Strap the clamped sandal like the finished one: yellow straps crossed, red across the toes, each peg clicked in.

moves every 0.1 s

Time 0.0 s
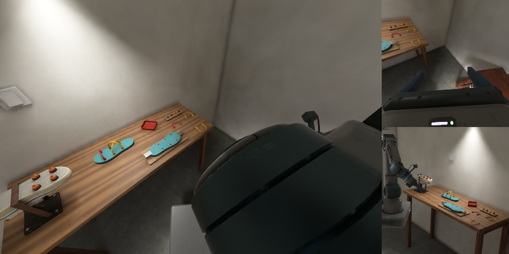C545 R587597337503563578595474517110e514524256

hold
R500498500
R500492500e500492500
R500484500e500483500
R500477500e500477500
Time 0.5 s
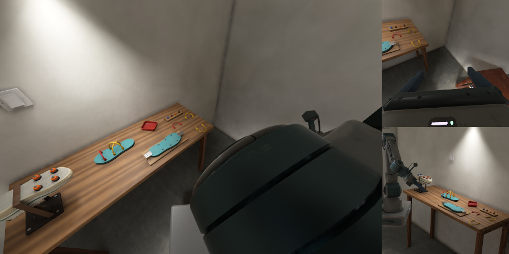C545 R587596337503563578595474517110e514524256

R500473500e498477499
R500472500e498478499
R500476500e499478500
R501478500e500478500
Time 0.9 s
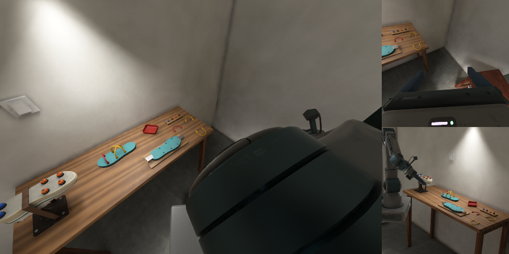C545 R587595337503563578595474517110e513523255

R501479500e501478500
R500478500e500478500
R500479500e500478500
R500479500e500478500
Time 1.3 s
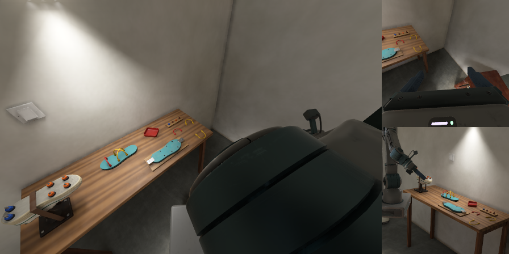C545 R587595337503563578595474517110e513523255

R500482500e502478501
R500487500e503480501
hold
hold
